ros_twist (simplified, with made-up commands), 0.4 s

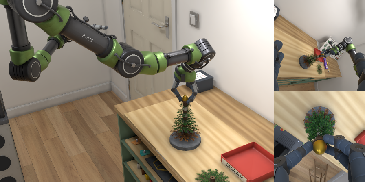R 641 -109 229, 0 1 -100, 73 -68 0, 17, tips 0 -19 145, 12 15 146, -12 16 146. L 449 288 428, 81 -54 -22, -19 -61 77, 126, tips 0 75 145, 12 -74 147, -12 -74 147. Base. Camera -57 -1266 1005, 34 81 -48, 91 -41 -6

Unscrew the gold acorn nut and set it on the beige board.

right_twist: {linear: {x: 0.003, y: 0.001, z: 0.000}, angular: {x: -0.01, y: 0.00, z: -1.23}}
right_gripper: {position: 0.023}
right_thumb: {thumb_x: 0.000, thumb_y: -0.017, thumb_z: 0.003}
right_index: {index_x: 0.000, index_y: 0.013, index_z: 0.002}
right_middle: {middle_x: 0.000, middle_y: 0.013, middle_z: 0.002}
left_twist: {linear: {x: -0.001, y: 0.000, z: 0.000}, angular: {x: 0.00, y: 0.00, z: 0.00}}
left_gripper: {position: 0.126}
left_thumb: {thumb_x: 0.000, thumb_y: 0.000, thumb_z: 0.000}
left_index: {index_x: 0.000, index_y: 0.000, index_z: 0.000}
left_middle: {middle_x: 0.000, middle_y: 0.000, middle_z: 0.000}
cmd_vel: {linear: {x: 0.000, y: 0.000}, angular: {z: 0.000}}
